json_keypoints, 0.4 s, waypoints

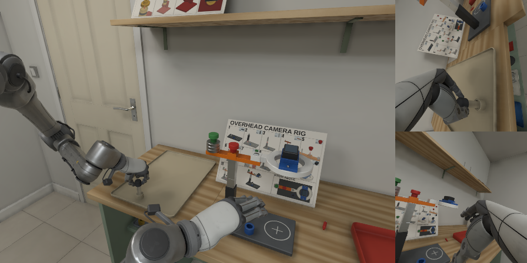R 709 78 224, 46 59 -66, 75 14 64, 104, tips 9 -10 133, 25 112 135, 6 113 135, -11 113 131. L 356 402 82, -18 39 -91, -91 -41 0, 9, tips 15 -32 134, 17 -67 135, 7 -47 73, -11 -44 64. Base. Camera 640 -343 624, -5 92 -38, 100 5 -1
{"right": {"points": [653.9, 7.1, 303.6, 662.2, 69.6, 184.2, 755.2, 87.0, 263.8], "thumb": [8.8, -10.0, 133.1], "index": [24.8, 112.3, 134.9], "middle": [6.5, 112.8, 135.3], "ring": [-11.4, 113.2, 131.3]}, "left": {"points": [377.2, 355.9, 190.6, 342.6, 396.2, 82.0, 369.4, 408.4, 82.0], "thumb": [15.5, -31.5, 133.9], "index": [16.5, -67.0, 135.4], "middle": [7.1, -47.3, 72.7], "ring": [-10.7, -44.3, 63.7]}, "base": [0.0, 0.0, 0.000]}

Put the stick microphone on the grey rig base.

{"right": {"points": [653.9, 6.9, 303.6, 662.1, 69.4, 184.2, 755.2, 86.8, 263.8], "thumb": [8.8, -9.9, 133.1], "index": [24.9, 112.2, 134.9], "middle": [6.5, 112.7, 135.4], "ring": [-11.4, 113.0, 131.4]}, "left": {"points": [397.5, 334.5, 223.5, 380.0, 372.2, 110.5, 399.0, 378.3, 111.3], "thumb": [16.4, -48.5, 128.9], "index": [18.9, -50.7, 130.2], "middle": [7.1, -48.4, 67.9], "ring": [-10.7, -45.3, 60.7]}, "base": [0.0, -0.1, -0.001]}
